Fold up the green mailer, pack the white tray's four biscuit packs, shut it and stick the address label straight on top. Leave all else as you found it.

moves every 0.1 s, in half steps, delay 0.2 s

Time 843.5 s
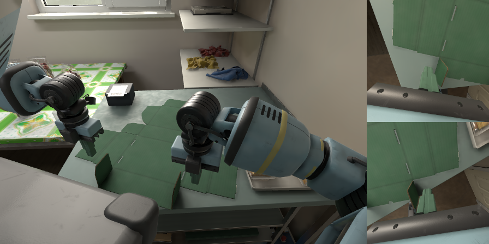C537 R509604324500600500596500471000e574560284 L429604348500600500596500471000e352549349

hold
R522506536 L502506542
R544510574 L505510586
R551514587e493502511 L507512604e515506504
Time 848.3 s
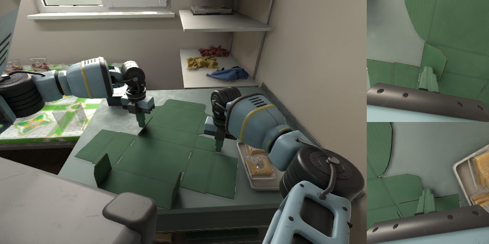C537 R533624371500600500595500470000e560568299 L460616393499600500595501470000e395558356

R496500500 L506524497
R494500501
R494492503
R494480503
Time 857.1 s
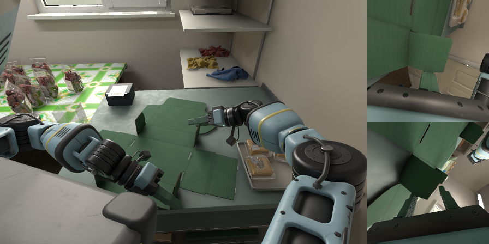C537 R508604386411536528454438436056e563563296 L498611312581553474551415484000e382584353

R490478461517494512500 L509478531502498500500e501474506
R490484459515494512500 L510482533
R488488459515494512500 L512484533
R487494457515494510500 L512486537
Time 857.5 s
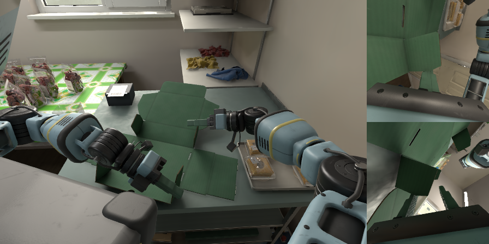C537 R507599379408524530461444427056e570566289 L500606317581553474551415484000e382579354

R485500457513494505500 L512490537
R485506457512496499500 L512496537
R485512455510496497500 L512500539
R485516457510496495500 L510502539
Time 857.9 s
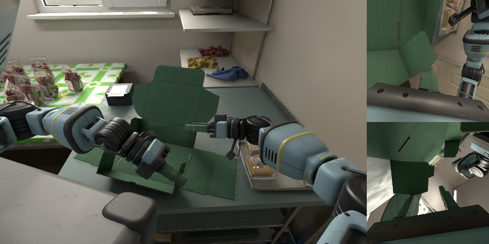C537 R504596370406517530465452419055e575569281 L502603324581553474551415484000e383576355

R488522459510496495500 L510508539
R488526461510496495500 L512512539500500504500
R488530463510496495500 L512516537503500506500
R490534467510496495500e508510481 L510518533503498506500
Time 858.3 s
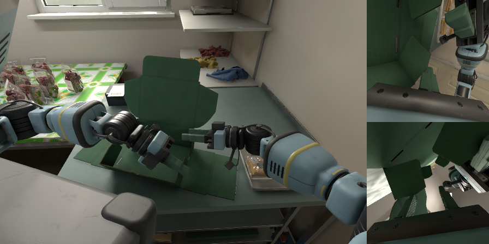C537 R502598361406517530465462414055e579570275 L504604332580554474551416484000e384576355

R494532479515494494500e503510492 L506514521
R497526492521494492500
R500524500523494490500
R502522502523496490500
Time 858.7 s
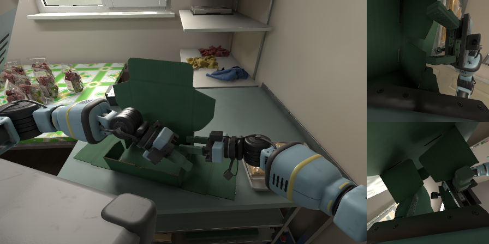C537 R500601356406516529467477408054e580572271 L506605336579556475553417483000e386576355

R502524500523496490500
R502524500523496490500
R502530502521496492500
R504536504515496492500
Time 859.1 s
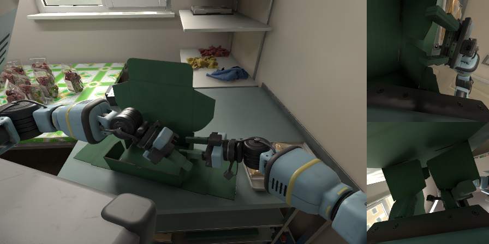C537 R500603355406517530470499405055e580575270 L506605336579556476553417483000e386576355

R504542502507498493500
R502546500
R502546500
hold
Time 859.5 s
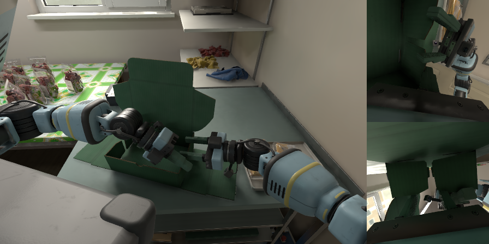C537 R500604355406515530472510405051e580577270 L505606336579556476553417483000e386576355

hold
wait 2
L503502508
hold
L503504508
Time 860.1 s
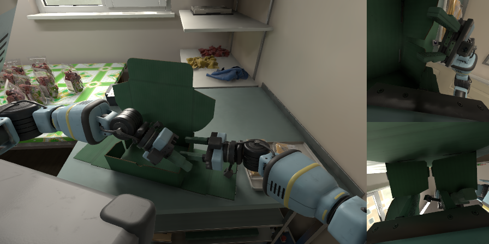C537 R500604355406514530472510405050e580578270 L505606336579556476553417483000e386576355

hold
hold
R502540500 L464478504e464480504
R502536500 L426456506e426464504
L408458524500500504500
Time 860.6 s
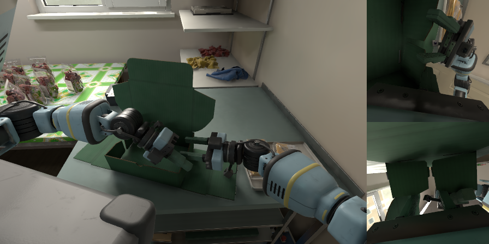C537 R500604355406514530472510405050e580578270 L505606336579556475553417483000e383575355

R502536500 L408472542503502510500
L409480552506502521500
L409482554509502529500
L409484556510500533500
